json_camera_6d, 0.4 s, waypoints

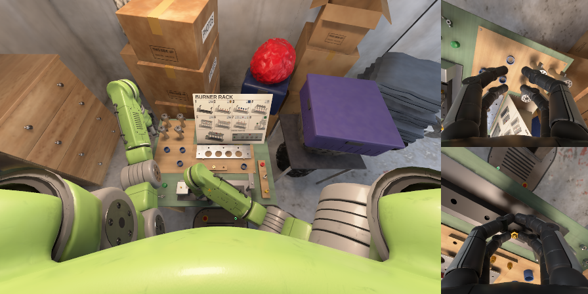R -82 221 739, 0 47 88, -85 46 -25, 0, tips 18 -5 145, 18 8 146, -18 13 145, -18 -14 145. L -341 -75 740, 0 46 89, -34 -83 44, 22, tips 18 19 146, 18 -19 146, -18 -19 146, -18 19 146. Base. Head 0 62. Camera 808, 0 -47 -88
{"right": {"position": [-0.082, 0.221, 0.739], "rotation": [0.526, 0.749, -0.402, -0.850, 0.464, -0.248], "gripper": 0.000, "thumb": [0.018, -0.005, 0.145], "index": [0.018, 0.008, 0.146], "middle": [-0.018, 0.013, 0.145], "ring": [-0.018, -0.014, 0.145]}, "left": {"position": [-0.341, -0.075, 0.740], "rotation": [-0.942, 0.298, -0.157, -0.337, -0.834, 0.437], "gripper": 0.022, "thumb": [0.018, 0.019, 0.146], "index": [0.018, -0.019, 0.146], "middle": [-0.018, -0.019, 0.146], "ring": [-0.018, 0.019, 0.146]}, "base": [0.000, 0.000, 0.000], "head": [-0.002, 1.083]}

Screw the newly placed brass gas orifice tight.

{"right": {"position": [-0.074, 0.209, 0.740], "rotation": [0.972, 0.209, -0.109, -0.235, 0.860, -0.453], "gripper": 0.005, "thumb": [0.018, -0.009, 0.146], "index": [0.018, 0.012, 0.146], "middle": [-0.018, 0.016, 0.145], "ring": [-0.018, -0.016, 0.145]}, "left": {"position": [-0.341, -0.075, 0.740], "rotation": [-0.942, 0.298, -0.157, -0.337, -0.834, 0.437], "gripper": 0.022, "thumb": [0.018, 0.019, 0.146], "index": [0.018, -0.019, 0.146], "middle": [-0.018, -0.019, 0.146], "ring": [-0.018, 0.019, 0.146]}, "base": [0.000, 0.000, 0.000], "head": [-0.002, 1.083]}
